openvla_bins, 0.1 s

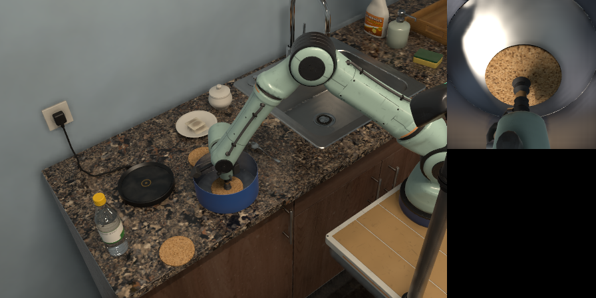R 13 120 1505, 8 73 67, -55 -53 64, 40. Camera 1108, -9 -74 -67

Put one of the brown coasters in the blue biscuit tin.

128 125 126 128 128 128 255
